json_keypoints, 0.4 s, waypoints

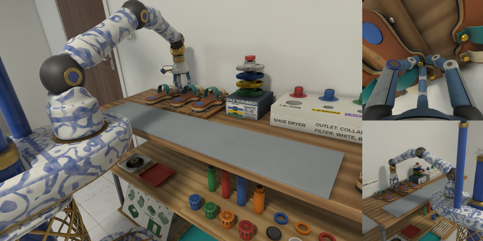R 659 120 64, 0 0 -100, 87 50 0, 15, tips 0 -15 147, 13 7 147, -14 8 147. Base. Camera -159 -640 370, 66 64 -40, 66 -74 -10
{"arm": {"points": [658.1, 120.1, 184.2, 643.5, 111.1, 64.2, 673.9, 128.6, 64.3], "thumb": [0.0, -15.3, 146.8], "index": [13.2, 7.3, 146.8], "middle": [-14.2, 8.2, 146.6]}, "base": [0.0, 0.0, 0.000]}

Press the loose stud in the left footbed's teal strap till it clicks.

{"arm": {"points": [657.8, 119.9, 185.8, 649.8, 114.7, 65.8, 667.1, 124.7, 65.8], "thumb": [0.0, -11.1, 145.4], "index": [7.8, 5.1, 144.8], "middle": [-9.8, 5.1, 145.3]}}
